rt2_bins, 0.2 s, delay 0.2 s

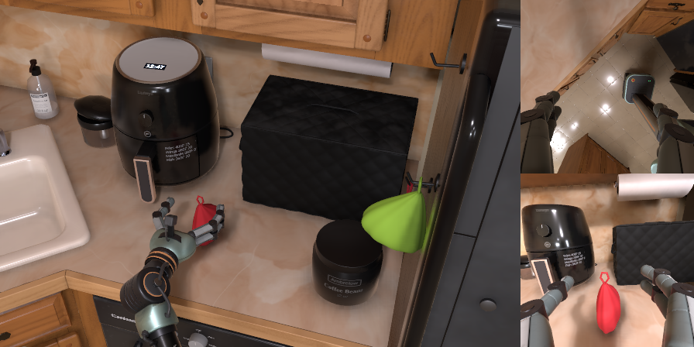R 658 -404 149, 70 -71 -4, -71 -70 0, 94, tips 0 -56 146, 12 55 147, -12 55 147. L 323 498 449, 0 0 -100, 0 -100 0, 126, tips 0 75 145, 12 -74 147, -12 -74 147. Camera -225 -90 1027, 68 -36 -64, -47 -88 0

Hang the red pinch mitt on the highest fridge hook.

0 128 128 114 128 128 128 63 128 128 128 128 128 128 128 128 128 128 128 114 128 128 128 0 128 128 128 128 128 128 128 128 128
